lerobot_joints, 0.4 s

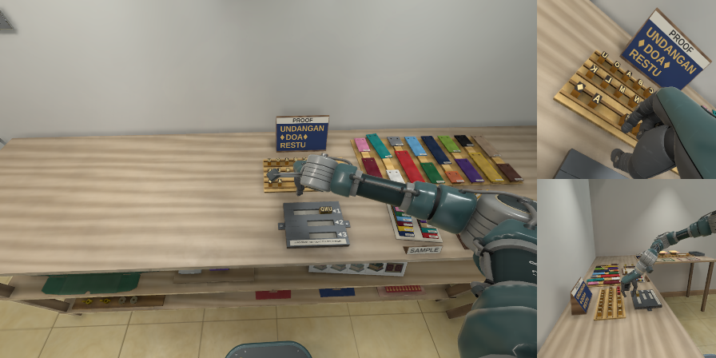R joints 59 46 -82 106 30 -66 72, 559 -122 64, 1 1 -100, 100 -3 1, 13, tips 15 27 124, 15 66 126, 7 43 73, -10 41 65, -21 39 59. Torso joints 737. Base. Camera 129 -8 652, 62 -3 -78, -5 -100 0
{"j1.pos": 59.5, "j2.pos": 46.3, "j3.pos": -82.2, "j4.pos": 106.0, "j5.pos": 30.2, "j6.pos": -66.2, "j7.pos": 71.8, "grip.pos": 13, "thumb_x.pos": 15.1, "thumb_y.pos": 27.1, "thumb_z.pos": 124.2, "index_x.pos": 15.3, "index_y.pos": 66.4, "index_z.pos": 125.6, "middle_x.pos": 6.8, "middle_y.pos": 42.9, "middle_z.pos": 72.9, "ring_x.pos": -9.9, "ring_y.pos": 41.1, "ring_z.pos": 64.8, "little_x.pos": -21.2, "little_y.pos": 38.7, "little_z.pos": 59.1, "t1.pos": 736.8, "forward.pos": 0.0, "left.pos": 0.0, "turn_left.pos": 0.0}

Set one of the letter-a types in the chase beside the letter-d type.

{"j1.pos": 62.1, "j2.pos": 36.2, "j3.pos": -82.6, "j4.pos": 95.7, "j5.pos": 31.8, "j6.pos": -66.5, "j7.pos": 70.2, "grip.pos": 13, "thumb_x.pos": 14.9, "thumb_y.pos": 26.9, "thumb_z.pos": 124.2, "index_x.pos": 15.1, "index_y.pos": 66.2, "index_z.pos": 125.6, "middle_x.pos": 5.8, "middle_y.pos": 43.9, "middle_z.pos": 73.9, "ring_x.pos": -9.9, "ring_y.pos": 40.1, "ring_z.pos": 65.8, "little_x.pos": -21.0, "little_y.pos": 38.7, "little_z.pos": 59.1, "t1.pos": 736.4, "forward.pos": 0.0, "left.pos": 0.0, "turn_left.pos": 0.0}
